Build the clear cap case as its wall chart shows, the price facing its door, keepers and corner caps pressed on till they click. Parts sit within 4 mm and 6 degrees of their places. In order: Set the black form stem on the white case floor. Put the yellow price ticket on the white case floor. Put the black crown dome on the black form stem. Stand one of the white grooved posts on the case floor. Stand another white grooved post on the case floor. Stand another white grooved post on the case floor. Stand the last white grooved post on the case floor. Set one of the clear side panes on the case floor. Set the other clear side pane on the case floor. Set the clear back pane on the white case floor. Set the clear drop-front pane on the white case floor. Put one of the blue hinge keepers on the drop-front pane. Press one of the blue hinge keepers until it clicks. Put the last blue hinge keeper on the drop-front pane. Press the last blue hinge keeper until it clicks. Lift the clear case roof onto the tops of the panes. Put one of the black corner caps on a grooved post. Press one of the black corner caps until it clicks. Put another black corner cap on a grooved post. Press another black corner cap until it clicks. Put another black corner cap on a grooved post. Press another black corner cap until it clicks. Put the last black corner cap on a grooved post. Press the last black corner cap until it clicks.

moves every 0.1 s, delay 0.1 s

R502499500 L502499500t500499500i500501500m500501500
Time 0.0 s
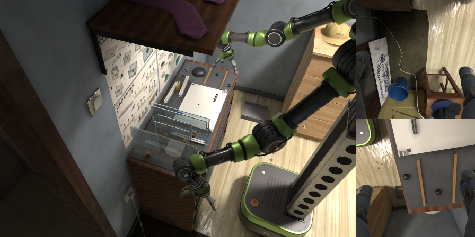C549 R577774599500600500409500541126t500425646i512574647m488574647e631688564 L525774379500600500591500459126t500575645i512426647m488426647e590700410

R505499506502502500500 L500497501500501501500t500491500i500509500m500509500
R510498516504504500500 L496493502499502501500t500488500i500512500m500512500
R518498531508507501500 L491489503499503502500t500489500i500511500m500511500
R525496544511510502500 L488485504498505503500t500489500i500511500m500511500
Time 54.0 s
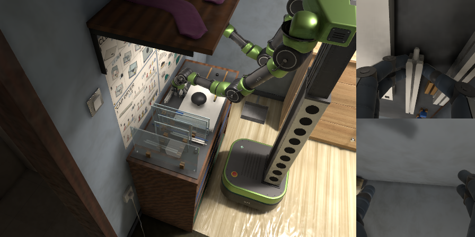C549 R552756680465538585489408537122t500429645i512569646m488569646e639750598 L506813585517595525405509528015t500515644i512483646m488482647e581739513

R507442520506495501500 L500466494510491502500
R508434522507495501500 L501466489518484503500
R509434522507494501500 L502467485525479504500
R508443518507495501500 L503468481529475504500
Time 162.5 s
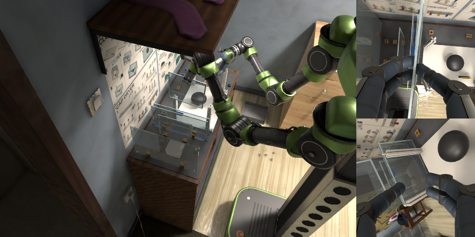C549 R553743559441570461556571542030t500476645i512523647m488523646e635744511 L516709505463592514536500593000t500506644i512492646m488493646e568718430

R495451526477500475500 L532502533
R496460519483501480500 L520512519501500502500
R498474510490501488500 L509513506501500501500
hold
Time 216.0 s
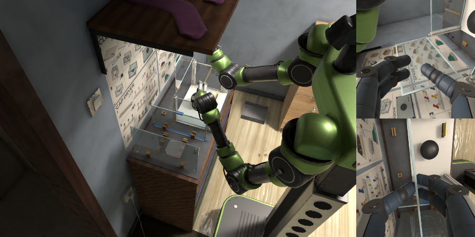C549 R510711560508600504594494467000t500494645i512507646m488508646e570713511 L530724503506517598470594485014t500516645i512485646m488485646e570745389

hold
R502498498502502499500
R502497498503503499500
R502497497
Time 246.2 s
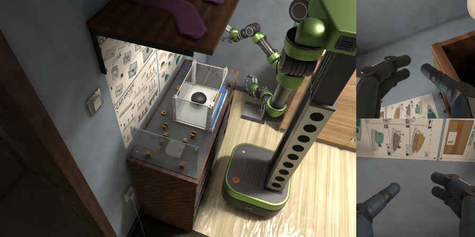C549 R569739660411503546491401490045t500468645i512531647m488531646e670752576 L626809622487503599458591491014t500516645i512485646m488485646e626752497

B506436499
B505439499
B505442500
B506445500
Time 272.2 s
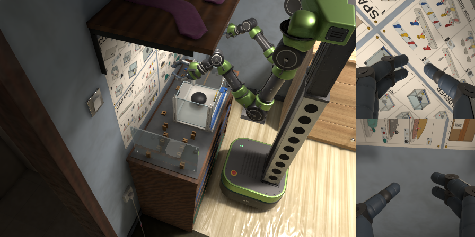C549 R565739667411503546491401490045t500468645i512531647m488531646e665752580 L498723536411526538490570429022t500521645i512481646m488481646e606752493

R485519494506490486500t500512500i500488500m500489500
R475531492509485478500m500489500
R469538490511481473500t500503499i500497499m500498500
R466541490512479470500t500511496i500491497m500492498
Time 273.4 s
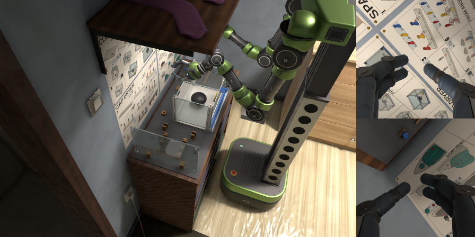C549 R537775657429570505443447437018t500482645i512517646m488518646e638750601 L498723536411526538490570429022t500521645i512481646m488481646e606752493

R467538485511478467500
R468537485512477468500
R469536485512477469500
R474531486510480474500
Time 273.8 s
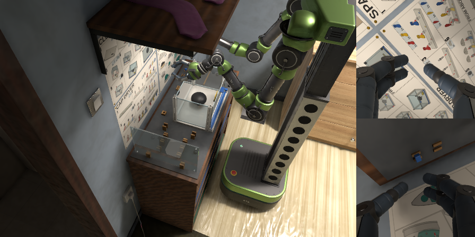C549 R526789653459591501448478417022t500480645i512519647m488519647e619744605 L498723536411526538490570429022t500521645i512481646m488481646e607752493

R480524488508484479500
R489515492505490487500
hold
hold
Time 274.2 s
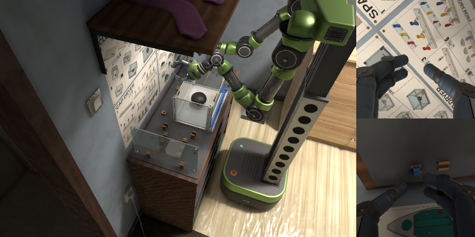C549 R519799648485599505464500407022t500480645i512519647m488519647e603735605 L498723536411526538490570429022t500521645i512481646m488481646e607752493

hold
hold
hold
hold
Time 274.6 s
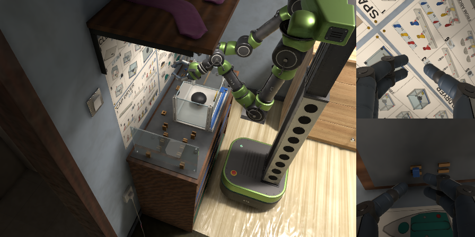C549 R519799648486599506465500406022t500480645i512519647m488519647e603735605 L498723536411526538490570429022t500521645i512481646m488481646e607752493

hold
R501499501
hold
hold
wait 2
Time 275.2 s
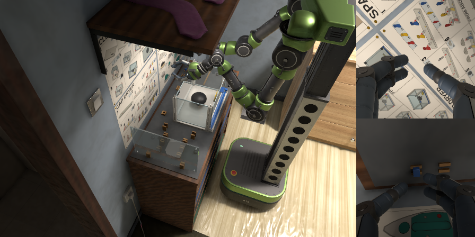C549 R519799649485599506465500406022t500480645i512519647m488519647e603735605 L498723536411526538490570429022t500521645i512481646m488481646e607752493

R500510499
R498520499500501500500
R498527500
R497526500
R497524501500501501500
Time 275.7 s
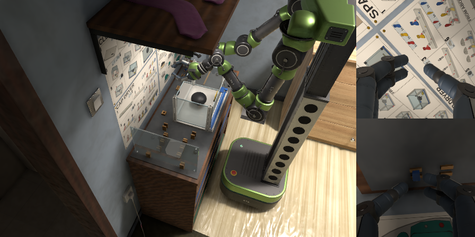C549 R518806649486599506464500407022t500480645i512519647m488519647e600732606 L498723536411526538490570429022t500521645i512481646m488481646e607752493

R498521500
R499513500
R501507500500500500500
R501501500
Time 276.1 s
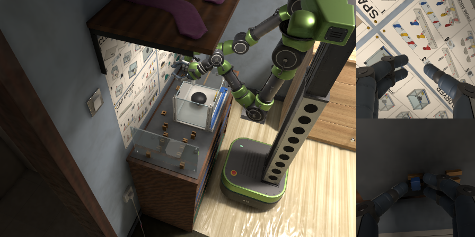C549 R517813649485599506463500407022t500480645i512519647m488519647e598730607 L498723536411526538490570429022t500521645i512481646m488481646e607752493

hold
hold
Rt500503500i500496500m500496500
Rt500504500i500495500m500495500
Rt500504500i500495500
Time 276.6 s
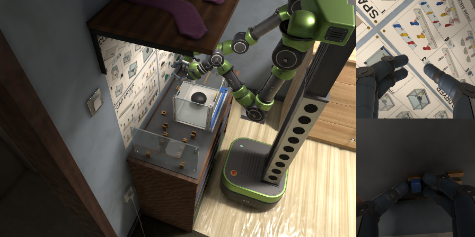C549 R517813649485599506463500407019t500481645i512518647m488517647e597730607 L498723536411526538490570429022t500521645i512481646m488481646e607752493

Rt500500501i500499500m500499500
Rt500505498i500495498m500496498
Rt500507498i500494498m500495498
Rt500508497i500493498m500494498
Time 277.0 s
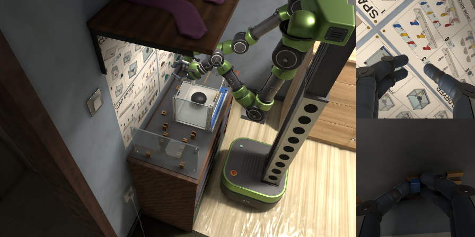C549 R517813649485599506463500407012t500485645i512515646m488514646e597730607 L498723536411526538490570429022t500521645i512481646m488481646e607752493

hold
Rt500506498i500493498m500494499
Rt500507497i500492497m500493498
Rt500508497i500491497m500492497
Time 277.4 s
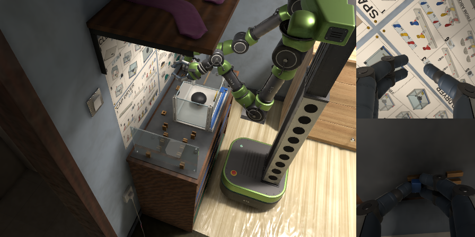C549 R517813649485599506463500407009t500487644i512514646m488513646e597730607 L498723535411526538490570429022t500521645i512481646m488481646e607752493

hold
Rt500507497i500492497m500493497
Rt500508497i500491497
Rt500506498i500493498m500494498
R501494500t500507498
R501484500t500508497i500491497m500492497
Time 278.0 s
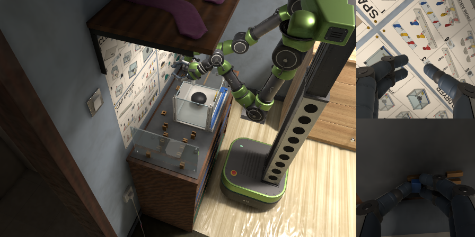C549 R517813649485599506463500407009t500487644i512514646m488512646e597730607 L498723535411526538490570429022t500521645i512481646m488481646e607752493

R506474509500503500500t500507498i500492498m500494498
R514469523501507501500t500505498i500494498
R523467539501511501500i500495498m500495498
R530466550501514501500t500505498
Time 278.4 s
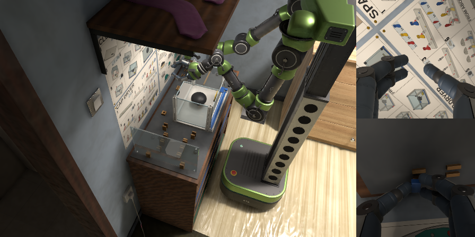C549 R518806652485599506460500408009t500487645i512513647m488512646e600732607 L498723536411526538490570429022t500521645i512481646m488481646e607752493

R533466555501516502500t500504498i500496498m500496498
R535466557501517502500t500505498i500495498m500495498
R536465557502517502500t500507498i500494498
R537464556502516502500t500509496i500493497m500493497
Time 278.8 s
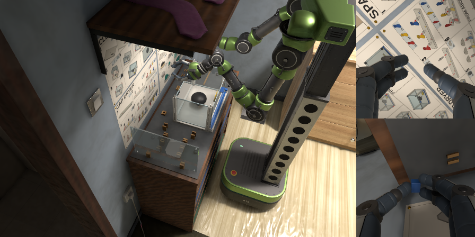C549 R528795669484598510445500416009t500486645i512513646m488512646e605734613 L498723536411526538490570429022t500521645i512481646m488481646e607752493

R537464555502516502500t500509497m500493498
R538464555502516502500t500507498i500494498m500494498
R538463555502516502500t500505498i500495498m500495498
R538463555502516501500m500495498
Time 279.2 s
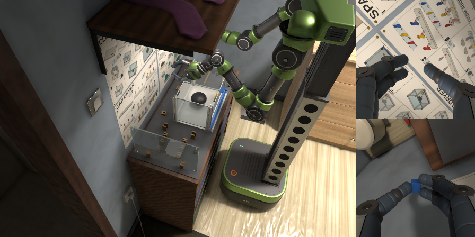C549 R541782691484598515429500430009t500487645i512513646m488512646e609733623 L498723536411526538490570429022t500521645i512481646m488481646e607752493

R539463554502515501500t500505498
R539463553503515501500
R539463551503515502500
R537465549503514502500
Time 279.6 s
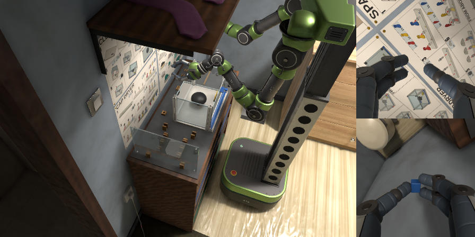C549 R552771708486597519419500442009t500486645i512513646m488512646e611730630 L498723536411526538490570429022t500521645i512481646m488481646e607752493

R533469542502512501500
R526475533502509501500
R517483521501506501500
R510491510501503500500
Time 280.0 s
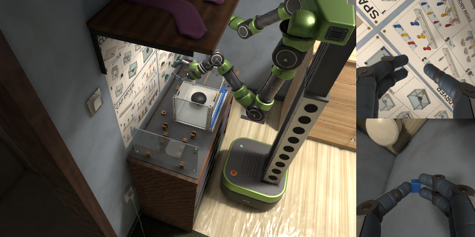C549 R563761723487596524411499454009t500486645i512513646m488512646e612725639 L498723536411526538490570429022t500521645i512481646m488481646e607752493

R504496503
hold
hold
hold
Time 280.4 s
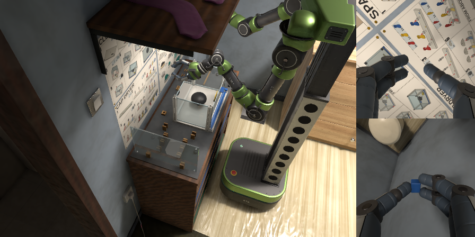C549 R566759726487596525410499456009t500486645i512513646m488512646e612724641 L498723536411526538490570429022t500521645i512481646m488481646e607752493

hold
hold
R500498497
hold
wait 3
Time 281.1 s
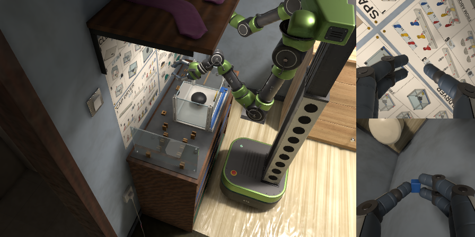C549 R565758726487596525410500456009t500486645i512513646m488512646e612724641 L498723536411526538490570429022t500521645i512481646m488481646e607752493

B499502500
B497508500
R501498498 B495516500
B492525500
B488534500
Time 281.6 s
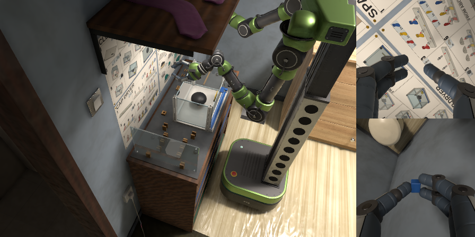C549 R565759724487596525410499456009t500486645i512513646m488512646e612724637 L498723534411526538490570429022t500521645i512481646m488481646e607752489

B485542500
B484549500
B482554501
B480559501
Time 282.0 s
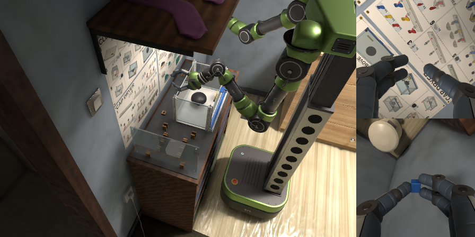C549 R565758704487596525410500456009t500486645i512513646m488512646e611724619 L498723514411525538490570429022t500521645i512481646m488481646e606752471

B479562500
B478565500
B477567501
B477568501
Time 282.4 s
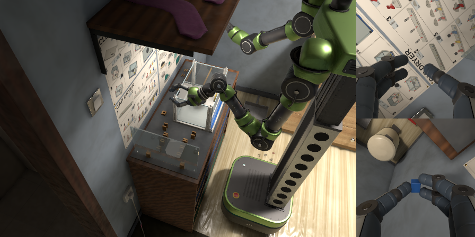C549 R563759677487596525410500456009t500486645i512513646m488512646e610724592 L496723487411526538490570429022t500521645i512481646m488481646e605752444

B478567500
B478564500
B479561500
B481557500
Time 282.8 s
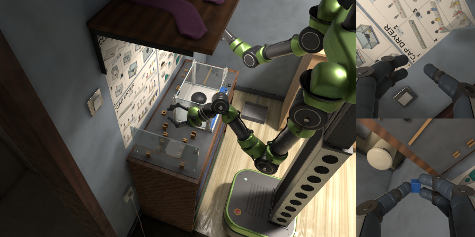C549 R562758646487596525410500456009t500486645i512513646m488512646e609724562 L495723456411526538490570429022t500521645i512481646m488481646e604752414

B483552500
B484545501
B487538501
B490530500
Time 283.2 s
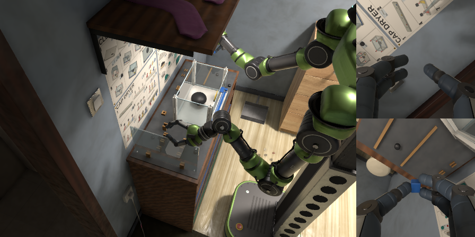C549 R561758622487596525410500456009t500486645i512513646m488512646e608724538 L494723432411526538490570429022t500521645i512481646m488481646e603752390

B493521500
B495512500
hold
hold
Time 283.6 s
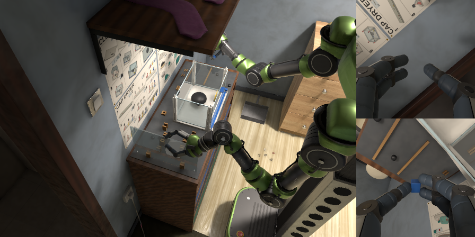C549 R560758612487596525410500456009t500486645i512513646m488512646e608724527 L494723421411526538490570429022t500521645i512481646m488481646e603752380

hold
hold
hold
hold
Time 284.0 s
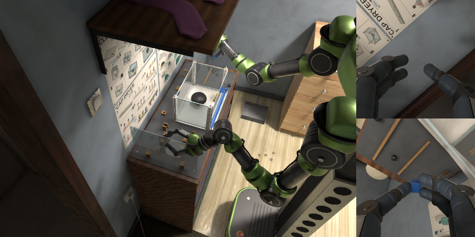C549 R561759613487596525410499456009t500486645i512513646m488512646e608724527 L494723423411526538490570429022t500521645i512481646m488481646e603752379

hold
hold
hold
hold
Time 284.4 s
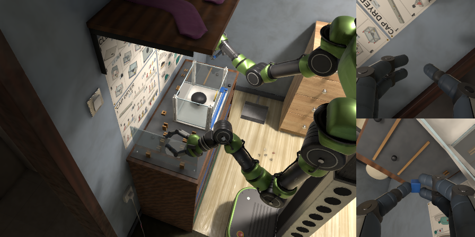C549 R561758612487596525410500456009t500486645i512513646m488512646e608724527 L494723422411526538490570429022t500521645i512481646m488481646e603752379

hold
hold
R503493487500497500500
R506488475500494500500
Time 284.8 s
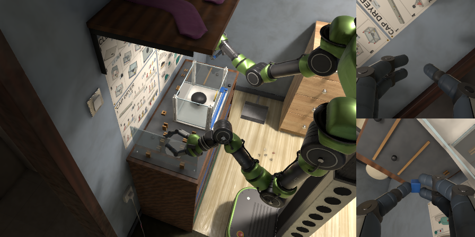C549 R561758612487596525410500456009t500486645i512513646m488512646e608724527 L494723422411526538490570429022t500521645i512481646m488481646e603752379

R510484457500490500500
R513482443500488500500t500506498m500494498
R515486431501485500500t500507498i500494498
R516491425501484500500t500508497i500493498m500492497
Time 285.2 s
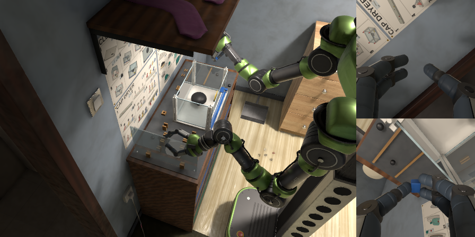C549 R564753598484596523416499446009t500486645i512513646m488512646e614735516 L494723422411526538490570429022t500521645i512481646m488481646e603752379

R516498422502483500500
R516502422502483500500
R517505422501483500500m500493497
R517507422501483500500
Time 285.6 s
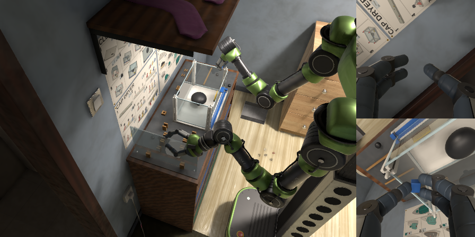C549 R568752576480595523426501433009t500486645i512513646m488512646e622744503 L494723422411526538490570429022t500521645i512481646m488481646e603752379

R515511423500484500500t500507498i500494498
R512516424500485500500t500506498m500494498
R507524426499487499500
R502533429498488498500
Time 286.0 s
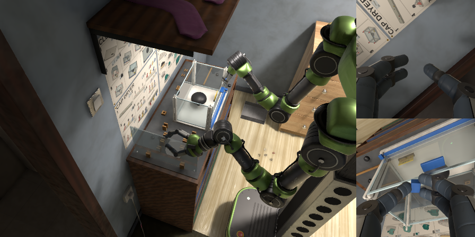C549 R573756551476595520440502420009t500486645i512513646m488511646e637751487 L494723422411526538490570429022t500521645i512481646m488481646e603752379

R496542434497489497500t500506498i500495498
R492548439497490497500m500495498
R487553444497490497500t500505498
R483556448497491497500
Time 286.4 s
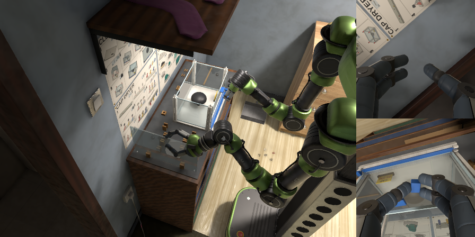C549 R573770525477596515452502412009t500486645i512513646m488512646e653753476 L494723422411526538490570429022t500521645i512481646m488481646e603752380

R476557453497491498500
R470556458498492499500
R466551466498493500500
R466544475499495500500
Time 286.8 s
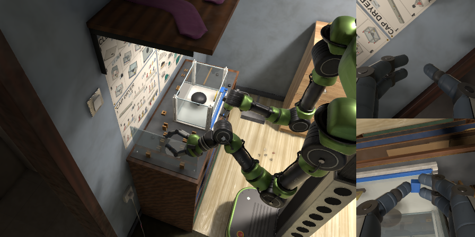C549 R564789510478597511461501408009t500486645i512513646m488512646e653753476 L494723422411526538490570429022t500521645i512481646m488481646e603752380

R470535486499496501500
R477527494t500506498
R487516499
Rm500494498
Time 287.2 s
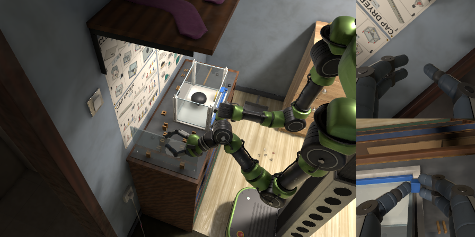C549 R555800505478597509465501406009t500486645i512513646m488512646e647753477 L494723422411526538490570429022t500521645i512481646m488481646e603752380

Rt500504499i500497499m500496499
hold
hold
hold
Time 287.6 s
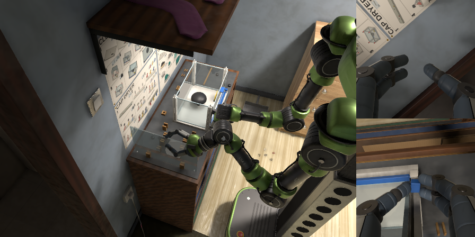C549 R554802505477597509465500406009t500486645i512513646m488512646e646753477 L494723422411526538490570429022t500521645i512481646m488481646e603752379

Rt500504499m500497499
R501500500t500503499i500498499
R501500501
hold
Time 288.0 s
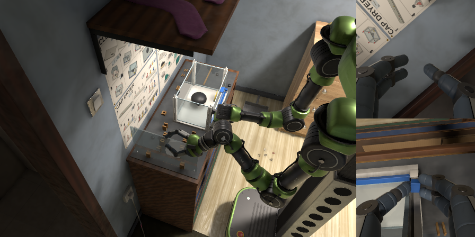C549 R554802505477597509465500406010t500485645i512513646m488512646e646753477 L494723422411526538490570429022t500521645i512481646m488481646e603752379

Rm500498499
hold
hold
R500501500500498500500
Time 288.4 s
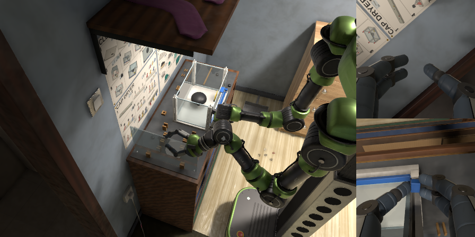C549 R554803505477597509465500406010t500485645i512513646m488512646e646753477 L494723422411526538490570429022t500521645i512481646m488481646e603752379

R499502501500495500500t500504499i500497499m500496499
R498503502500492500500
R498504502500490500500
R498505502500491500500
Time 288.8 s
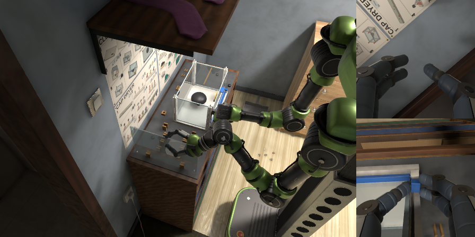C549 R553803506477597507471500404010t500486645i512513646m488512646e647753477 L494723422411526538490570429022t500521645i512481646m488481646e603752379

R499505501
R500505500t500503499m500497498
R500506500t500502499i500498499
R500505500m500498499
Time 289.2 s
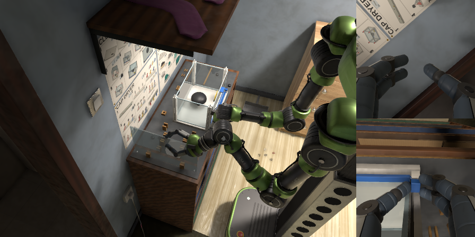C549 R553805506477597506477500403010t500486645i512513646m488512646e647753477 L494723422411526538490570429022t500521645i512481646m488481646e603752379

hold
Rt500504499i500497500m500496499
R501501500t500507498i500495499m500494498
Rt500508497i500493498m500493497
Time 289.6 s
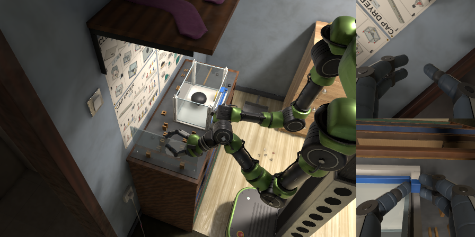C549 R553806506477597506477500403010t500486645i512513646m488512646e647753477 L494723422411526538490570429022t500521645i512481646m488481646e603752379

Rm500493497
Rt500505498i500496498m500495498
Rt500502500i500499500m500498500
Rt500499500i500501500m500501500
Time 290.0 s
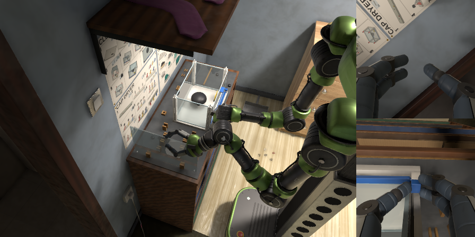C549 R553806506477597506477500403009t500486645i512513646m488512646e647753477 L494723422411526538490570429022t500521645i512481646m488481646e603752379

Rt500498500i500502500m500502500
Rt500496500i500504500m500504500
Rt500495500i500504500m500504500
hold
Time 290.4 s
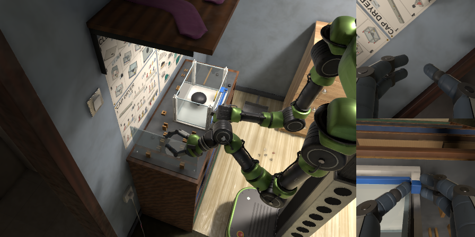C549 R553807506477597506477500403014t500484645i512515646m488515646e647753477 L494723422411526538490570429022t500521645i512481646m488481646e603752379

Rt500496500i500502500
R500498500
R500491500t500497501
R500484499
R498483494
